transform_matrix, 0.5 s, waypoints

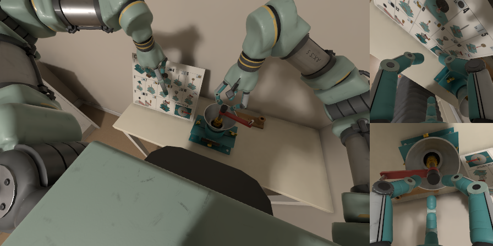R 436 -8 293, 0 4 -100, 68 74 3, 39, tips 0 -27 146, 24 14 146, -24 14 146. L 470 300 302, 31 6 -95, 91 -30 28, 78, tips 0 22 147, 19 -11 147, -83 -48 139. Base. Camera 91 30 639, 49 19 -85, 37 -93 0
right matrix: -0.736 0.677 0.002 0.436 0.676 0.735 0.044 -0.008 0.029 0.034 -0.999 0.293; gripper: 0.039; thumb: 0.000 -0.027 0.146; index: 0.024 0.014 0.146; middle: -0.024 0.014 0.146
left matrix: 0.270 0.912 0.309 0.470 0.952 -0.301 0.056 0.300 0.144 0.279 -0.949 0.302; gripper: 0.078; thumb: 0.000 0.022 0.147; index: 0.019 -0.011 0.147; middle: -0.083 -0.048 0.139
base: 0.000 0.000 0.000

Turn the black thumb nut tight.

right matrix: -0.964 0.264 0.024 0.424 0.252 0.882 0.397 -0.100 0.084 0.389 -0.917 0.290; gripper: 0.023; thumb: 0.000 -0.021 0.146; index: 0.017 0.010 0.145; middle: -0.017 0.010 0.145
left matrix: -0.357 0.907 0.221 0.461 0.933 0.358 0.038 0.209 -0.045 0.220 -0.975 0.315; gripper: 0.062; thumb: 0.000 0.029 0.146; index: 0.025 -0.014 0.147; middle: -0.050 -0.029 0.146
